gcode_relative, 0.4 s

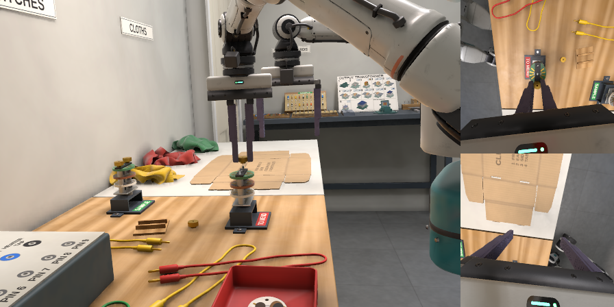R 528 -243 152, 0 0 -100, -91 -40 0, 128. L 509 12 135, 1 0 -100, 83 56 0, 18. Base. Camera 15 770 294, 56 -81 -17, -83 -56 -6

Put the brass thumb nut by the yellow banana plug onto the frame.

T1 G91 G1 X0.0 Y0.0 Z0.0 A0.0 B0.0 C0.0 S128.0
T2 G91 G1 X0.1 Y0.8 Z-7.4 A0.0 B0.0 C0.0 S0.0
